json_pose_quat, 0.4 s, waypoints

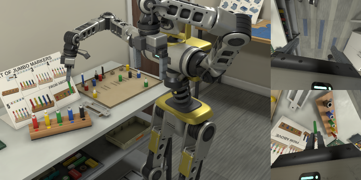R 361 -429 227, 23 -3 -97, 46 88 8, 10. L 389 259 516, 0 0 -100, 0 100 0, 110. Base. Camera 971 969 935, -52 -71 -47, -79 61 -4
{"right": {"position": [0.361, -0.429, 0.227], "rotation": [0.114, 0.241, 0.964, 0.015], "gripper": 0.010}, "left": {"position": [0.389, 0.259, 0.516], "rotation": [0.001, -0.001, 1.000, 0.000], "gripper": 0.110}, "base": [0.000, 0.000, 0.000]}

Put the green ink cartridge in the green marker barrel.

{"right": {"position": [0.463, -0.363, 0.219], "rotation": [0.172, 0.016, 0.985, -0.002], "gripper": 0.000}}
